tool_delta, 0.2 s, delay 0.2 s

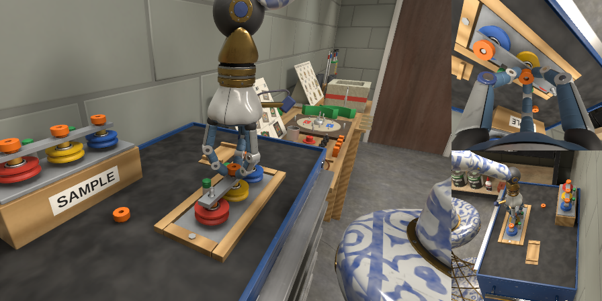R 17 221 421, 0 100 0, -38 0 -92, 19, tips 0 -18 146, 15 9 147, -14 10 146. Base. Camera 295, 0 41 91, 100 -1 0

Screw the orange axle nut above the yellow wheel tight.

R501499499500500613485t500516492i481488488m518486488 B500500500
